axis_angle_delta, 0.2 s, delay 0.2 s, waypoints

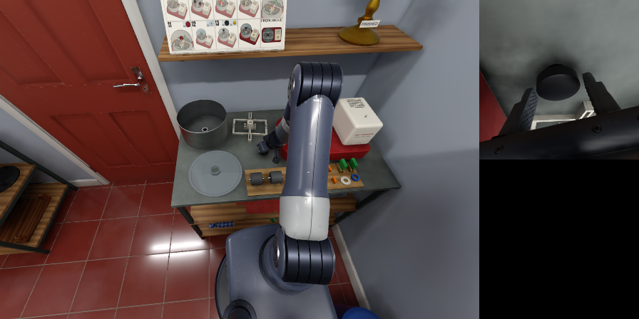R 577 -40 29, 41 15 -90, -33 95 1, 61. Base. Camera 13 146 773, 57 -6 -82, -11 -99 0

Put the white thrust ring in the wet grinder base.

position: 0.0 0.0 1.0; rotation: 0.56 -0.80 -0.22 0.1; gripper: 6.1
base: 0.0 -0.1 0.0
